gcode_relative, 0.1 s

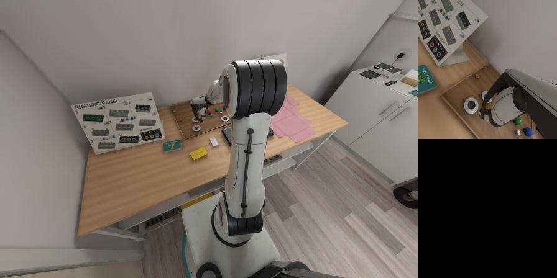R 654 -84 107, 2 2 -100, 96 29 2, 8, tips 21 45 177, 22 87 178, 9 62 94, -14 59 84, -30 58 76. Base. Camera 11 126 731, 58 -25 -78, -40 -92 0

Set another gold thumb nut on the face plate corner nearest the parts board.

G91 G1 X-11.7 Y-18.5 Z0.2 A0.1 B0.0 C1.0 S0.0
